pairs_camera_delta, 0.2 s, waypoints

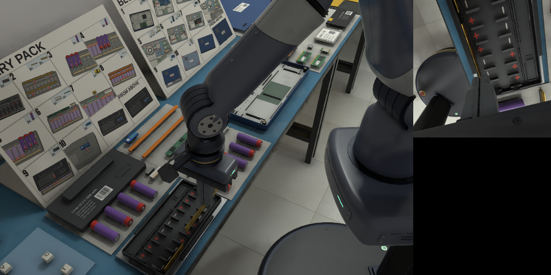R -1 121 794, 1 73 68, -86 -34 39, 0. Camera 687, -1 -74 -68

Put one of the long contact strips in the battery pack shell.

position x=-1 y=+19 z=-1 rotation rx=+0.0 ry=+0.2 rz=+0.5 grip=-1
